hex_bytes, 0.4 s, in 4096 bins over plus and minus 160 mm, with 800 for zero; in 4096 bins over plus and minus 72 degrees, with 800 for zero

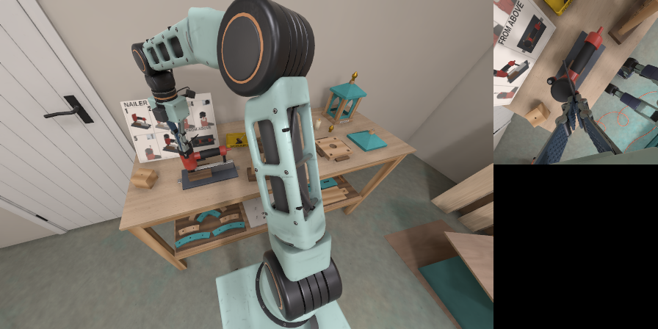R -235 392 471, -1 100 0, 91 1 -42, 3. Base. Camera 619, 0 72 69, 100 0 0

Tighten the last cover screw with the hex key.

7F482F8017FE809D9BFFE800800800
